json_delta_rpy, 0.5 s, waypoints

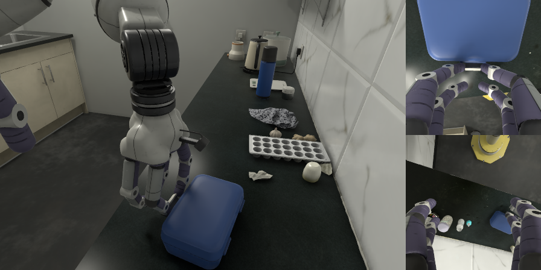R 675 0 350, 0 0 -100, -40 92 0, 202, tips 29 -117 235, 29 116 235, -29 116 235, -29 -116 235. L 698 345 57, 0 0 -100, -8 -100 0, 40, tips 29 31 235, 29 -34 234, -29 -28 233, -29 28 233. Camera 918 -35 493, -26 82 -52, 95 31 3

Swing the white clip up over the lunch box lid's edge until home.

{"right": {"position": {"x": -0.1, "y": 0.1, "z": 0.1}}, "left": {"position": {"x": -3.2, "y": 1.5, "z": -4.2}, "rotation": {"roll": -0.6, "pitch": -5.1, "yaw": 0.0}, "grip": 0.22, "thumb": {"thumb_x": 0.0, "thumb_y": 3.3, "thumb_z": 0.1}, "index": {"index_x": 0.0, "index_y": -3.0, "index_z": 0.0}, "middle": {"middle_x": 0.0, "middle_y": -4.0, "middle_z": 0.0}, "ring": {"ring_x": 0.0, "ring_y": 4.0, "ring_z": 0.0}}}
